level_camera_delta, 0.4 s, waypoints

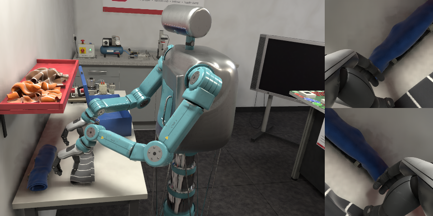R -400 710 1234, -9 100 -2, -98 -10 -19, 35, tips 15 22 124, 21 72 126, 4 72 125. L -356 711 995, -9 100 -2, 98 9 18, 36, tips 15 -21 124, 21 -72 125, 4 -72 125. Base. Camera 768, 2 37 93, 100 -6 0

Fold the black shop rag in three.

R506486500501500501501t500499500i500501500m500500500 L506487501500500500499t500500500i500501500m500500500
